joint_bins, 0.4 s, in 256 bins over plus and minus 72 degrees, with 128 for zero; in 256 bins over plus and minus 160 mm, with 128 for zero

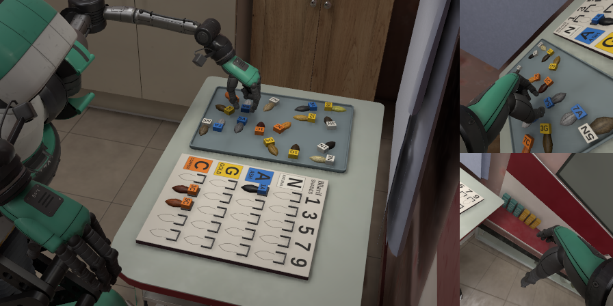R joints 142 83 -74 114 -84 104 -148, 420 -350 329, 0 0 -100, 100 0 0, 96, tips 15 -12 123, 21 106 124, 4 106 125, -13 107 122, -28 104 102. L joints 99 109 -85 113 93 -49 -2, 462 485 51, 4 0 -100, -99 11 -4, 16, tips 15 -25 124, 15 -69 125, 6 -44 74, -9 -41 66, -21 -40 60. Torso joints 138. Base. Camera 752 -830 950, -19 76 -62, 97 26 2

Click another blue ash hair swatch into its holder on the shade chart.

128 128 128 128 128 128 128 255 128 128 128 128 128 128 128 128 128 128 128 128 128 128 128 127 128 129 127 128 128 129 43 128 128 128 128 128 128 128 128 128 128 128 128 128 128 128 128 128 128 128
